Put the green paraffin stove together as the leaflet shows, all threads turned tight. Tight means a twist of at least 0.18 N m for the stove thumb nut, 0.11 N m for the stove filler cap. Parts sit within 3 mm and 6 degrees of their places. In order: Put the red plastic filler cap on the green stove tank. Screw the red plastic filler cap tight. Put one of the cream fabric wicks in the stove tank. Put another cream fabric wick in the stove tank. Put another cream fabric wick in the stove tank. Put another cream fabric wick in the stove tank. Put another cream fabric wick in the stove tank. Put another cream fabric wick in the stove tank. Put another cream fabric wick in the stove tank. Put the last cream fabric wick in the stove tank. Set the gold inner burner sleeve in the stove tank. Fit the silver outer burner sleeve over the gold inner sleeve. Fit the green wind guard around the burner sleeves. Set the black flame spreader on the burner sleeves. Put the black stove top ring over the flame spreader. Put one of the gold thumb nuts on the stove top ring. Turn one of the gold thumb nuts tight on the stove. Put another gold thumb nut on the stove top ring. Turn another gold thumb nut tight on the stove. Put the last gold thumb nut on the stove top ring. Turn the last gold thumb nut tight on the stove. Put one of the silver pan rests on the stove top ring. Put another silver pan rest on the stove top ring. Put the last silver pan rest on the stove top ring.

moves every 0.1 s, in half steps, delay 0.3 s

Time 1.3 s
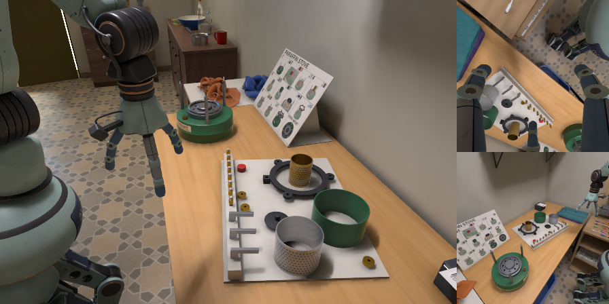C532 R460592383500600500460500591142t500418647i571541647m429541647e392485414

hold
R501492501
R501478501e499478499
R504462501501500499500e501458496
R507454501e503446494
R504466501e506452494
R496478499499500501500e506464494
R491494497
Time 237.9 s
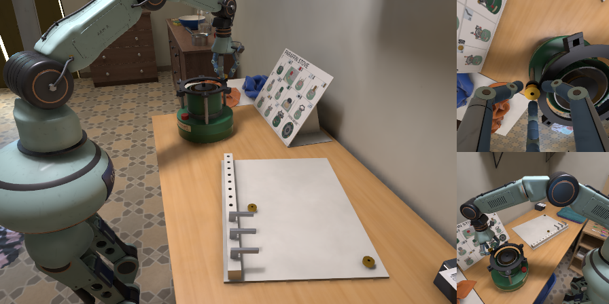C532 R496608567500600500411500454036t500473646i522513646m478513646e441524502

R500500500
hold
Rt500505500i497498500m503498500
hold
Ri497498500
Rt500505500i496498500m503498500
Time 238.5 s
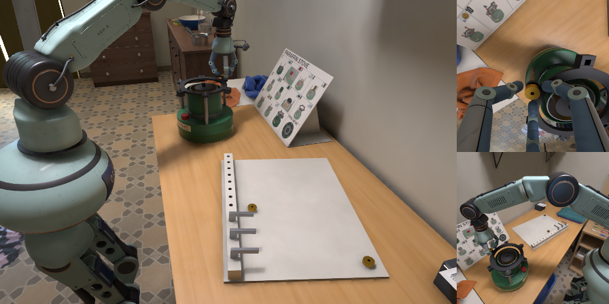C532 R496608567500600500421500438035t500474646i522512646m478513646e441524502

Rm503498500
Rt500499500i497499501m503498501
Rt500503499i497499499m503499499
Rt500510496i490494495m510495495
Rt500513495i487493493m512493493
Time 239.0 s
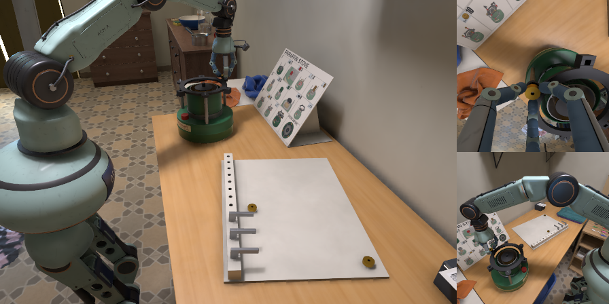C532 R496608567500600500421500438025t500479647i517510647m483510647e441524502

hold
Rt500512495i488492493m512493494
R500500500
R500502500500524500500
R499500499500564500500
R499500499500592500500
R500500500500600500500
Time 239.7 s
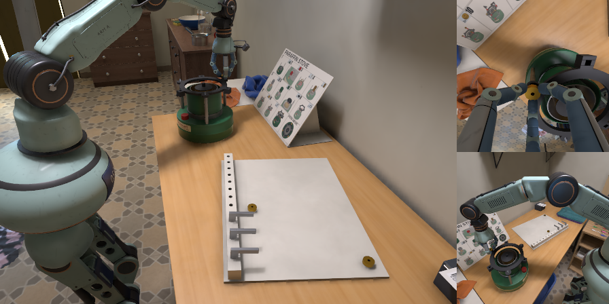C532 R496608567500600500417500444021t500481646i516509646m484510645e441524502

R500500500500606500500t500514494i485492492m513490493
R499500499500604500500t500515493i483491491m515489491
R499500499500604500500i482490490
R500500500500604503500i483490491
R500500500501604501500i484490491
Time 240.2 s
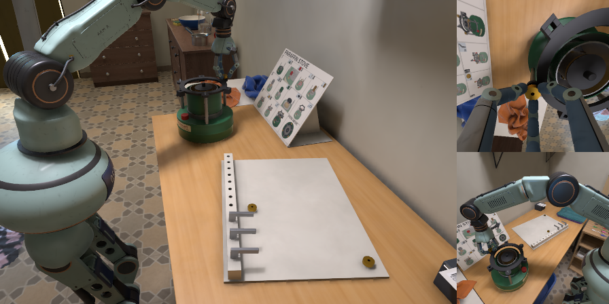C532 R496608567501600500406501533021t500481646i516509645m484510645e441524502

R499500499500604500500i484491491
R499500499500602500500
R500500500500602500500
R499500499501606501500t500513494i485491492m514490492
R499500499501604501500
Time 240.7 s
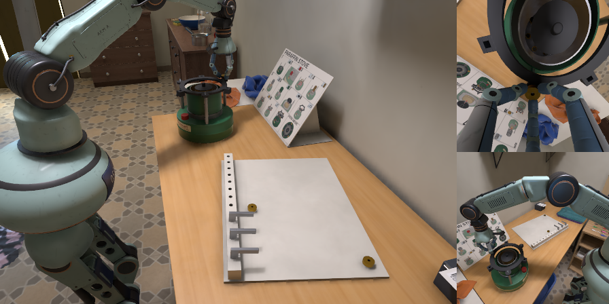C532 R496608567500600500473500596021t500482646i516509646m484510645e441524502

R499500499500604500500
R499500499500604500500
R499500499500606500500
R500500500501602501500
R500500500501602501500t500512495i486491492m512489493
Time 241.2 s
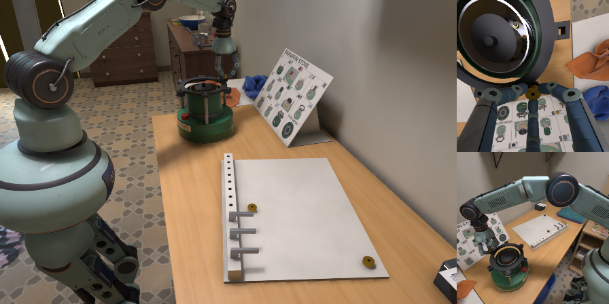C532 R496608567500600500566500575021t500482646i516509646m484510645e441524502

R499500499500604500500
R499500499500604500500
R500500500500602500500t500511495m511490493
R500500500500604500500i486492493
R499500499500604500500i487492493m510490494
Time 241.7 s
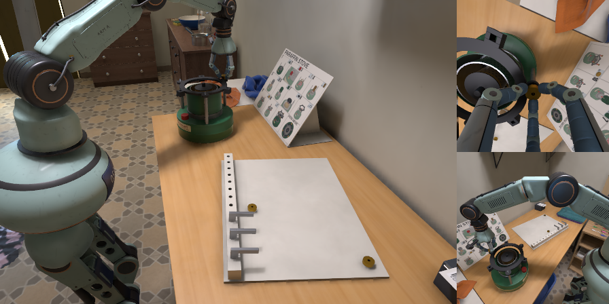C532 R496608567500600500599500488021t500482646i516509646m484510645e441524502

R499500499500604500500t500510495
R500502500500602500500
R500502500500604500500m509491494
R499500499500604500500t500512494i485492492m511490493
R500500500500602500500t500514494i484491491m513489492
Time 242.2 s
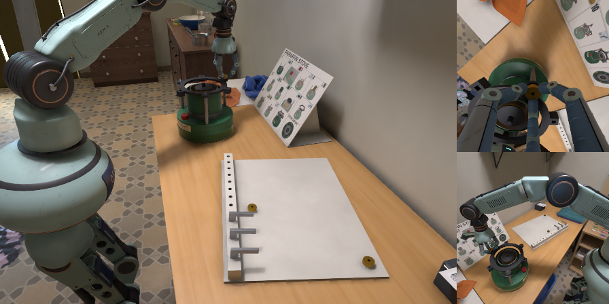C532 R496608567500600500546500411021t500481646i516509646m484509645e441524502

R500500500500604500500t500515493i482491490m514489492
R500500500500580500500t500516493i482490490m515488491
R500500500500540500500
Rt500513494i485491492m512490493
Rt500510495i488493494m509492495
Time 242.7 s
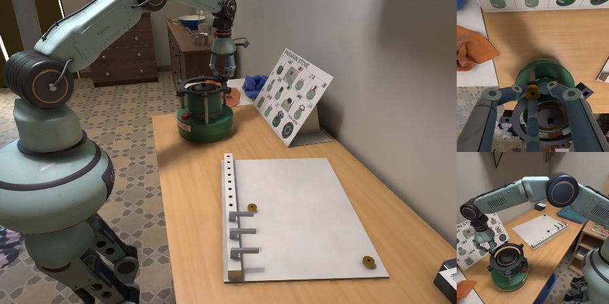C532 R496608567500600500458500409021t500481646i516509646m484509645e441524502

Ri489494494
Rt500505498i494497497m505496498
Rt500501500i499500500m501500500
Rt500498500i502501500m498501500
R500500500t500496500i503502500m497502500
Rt500494500i505503500m494503500
Ri505503500
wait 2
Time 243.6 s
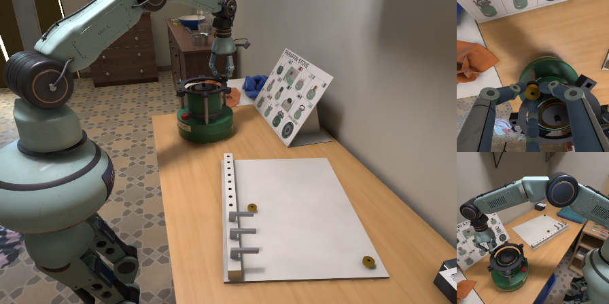C532 R496608567500600500454500411029t500477647i519511646m481511646e441524502

R500500500500478500500
R500500500500436500500
R500500500500406500500i500500501
R500500500500398500500
R500500500500398500500
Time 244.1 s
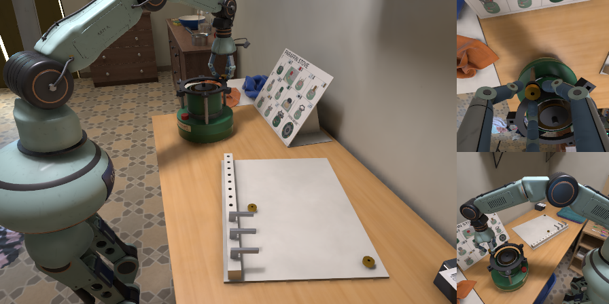C532 R496608567500600500466500406037t500474647i523513646m477513646e441524502

R500500500500396500500m500500501
R500500500500398500500
R500500500500396500500
R500500500500396500500
R500500500500398500500
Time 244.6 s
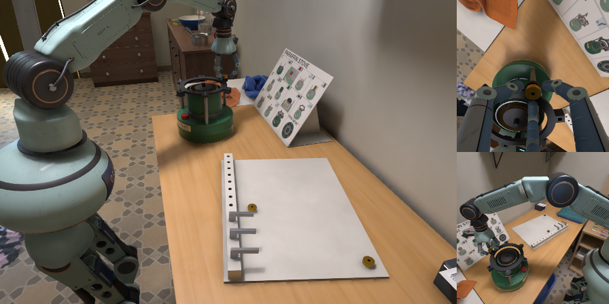C532 R496608567500600500558500418037t500474647i523513647m477513647e441524502

R500500500500398500500
R500500500500396500500
R500500500500396500500
R500500500500398500500
R500500500500398500500
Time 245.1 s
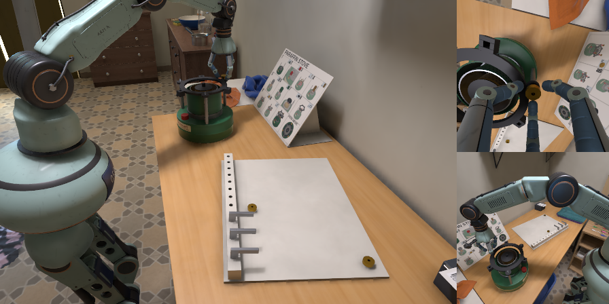C532 R496608567500600500599500513037t500474647i523513647m477513647e441524502

R500500500500398500500
R500500500500396500500
R500500500499396499500
R500500500499398499500
R500500500500396500500
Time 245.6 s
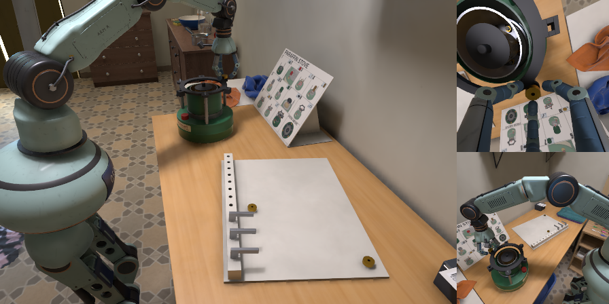C532 R496608567500600500545500589037t500474647i523513647m477513647e441524502

R500500500500396500500
R500500500500398500500
R500500500500396500500
R500500500499398499500
R500500500499396499500
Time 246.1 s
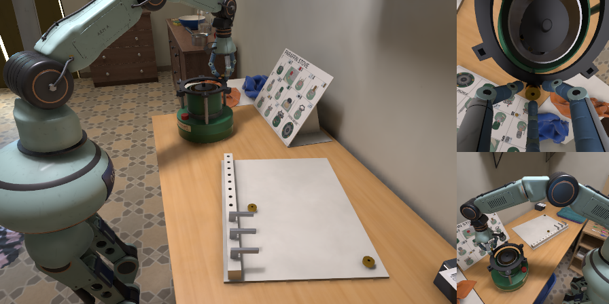C532 R496608567500600500451500587037t500474647i523513647m477513647e441524502

R500500500500398500500
R500500500500396500500
R500500500500398500500
R500500500500396500500
R500500500500396500500
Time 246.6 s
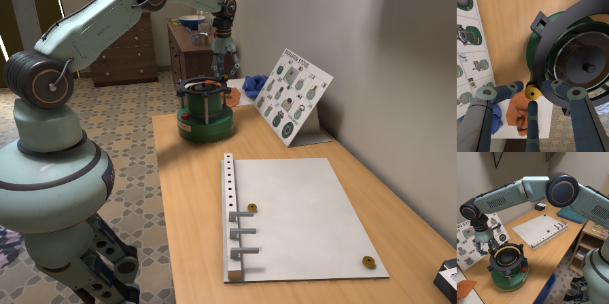C532 R496608567500600500402500519037t500474647i523513647m477513647e441524502

R500500500500418500500
R500500500500460500500
hold
hold
Rt500506500i495497500m505497500
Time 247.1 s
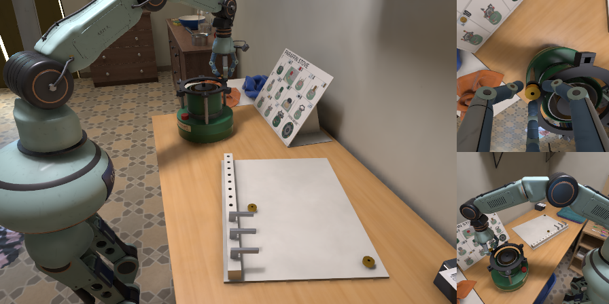C532 R496608567500600500421500438037t500474647i523513647m477513647e441524502

hold
Rt500506500i495497500m505497500
Rt500503499i496498498m504498498
Rt500507496i490495495m510494495
Rt500512494i484491492m515491492
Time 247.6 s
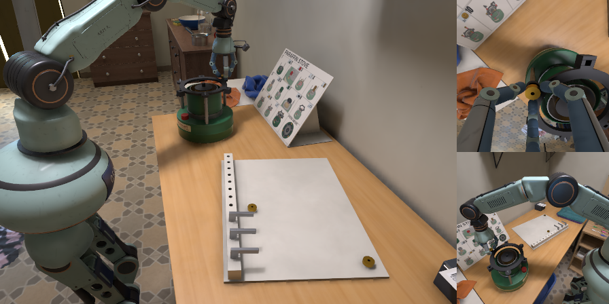C532 R496608567500600500421500438028t500479647i519511647m481511647e441524502

Rt500515493i482490490m518490490
Ri482489490m518490490
R500500500500508500500t500515493
R500500500500544500500m518490489
R500500500500582500500
R500500500500600500500
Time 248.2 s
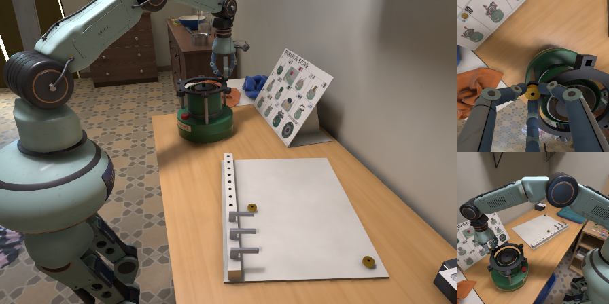C532 R496608567500600500421500439021t500481646i516509646m484509646e441524502

R500500500500602500500
R499500499500602500500i481491489m516488490
R499500499500602500500
R499500499500604500500
R500500500500602500500
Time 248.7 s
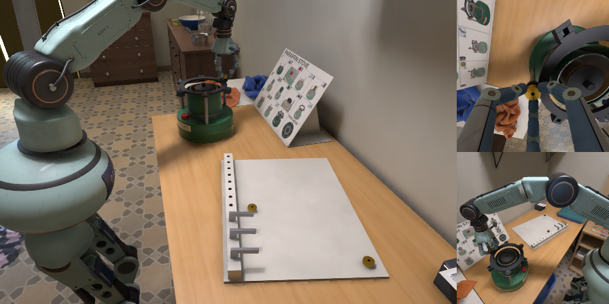C532 R496608567500600500401500514021t500481646i517508646m485510645e441524502

R500500500500604500500
R499500499501604501500
R499500499501606501500
R499500499500604500500
R499500499500604500500
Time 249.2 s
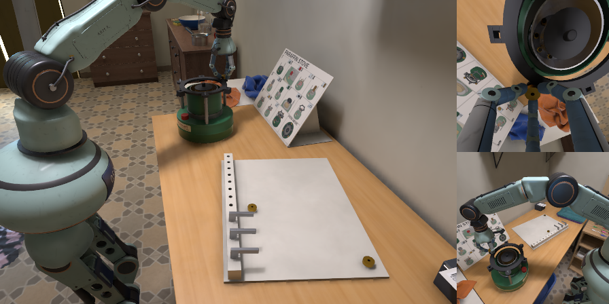C532 R496608567500600500456500590020t500481646i516508645m485509645e441524502

R499500499500604500500
R500500500501602501500
R500500500501602501500
R499500499500604500500
R499500499500604500500
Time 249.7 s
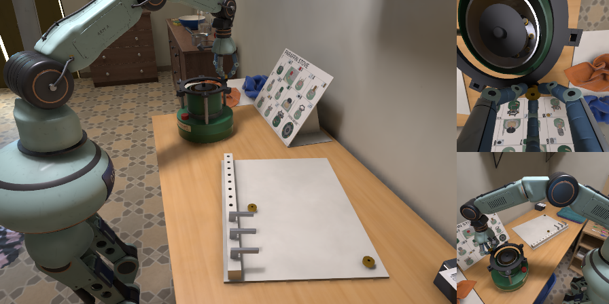C532 R496608567501600500550500587020t500482645i516509645m484509645e441524502

R500500500500604500500
R500500500500602500500
R500500500500604500500
R500500500501604501500
R500500500501604501500
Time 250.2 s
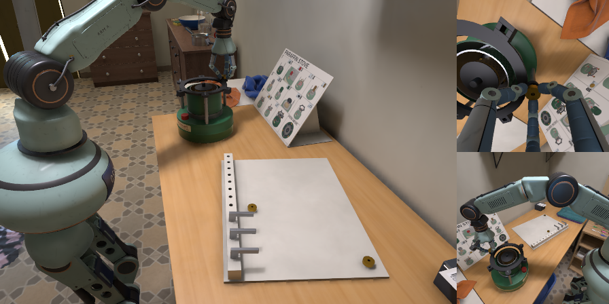C532 R496608567500600500600500507020t500482646i516509645m485509645e441524503

R500500500500604500500i481491490m516487490
R500500500500602500500
R500500500500604500500
R500500500500602500500
R500500500500602500500
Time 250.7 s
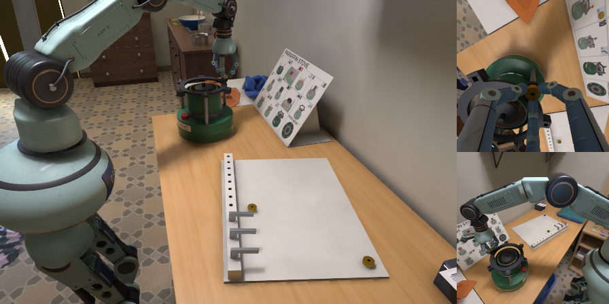C532 R496608567500600500570500428020t500482646i516509645m485509645e441525502

R500500500500604500500
R500500500500596500500
R500500500500560500500
R500500500500522500500
hold
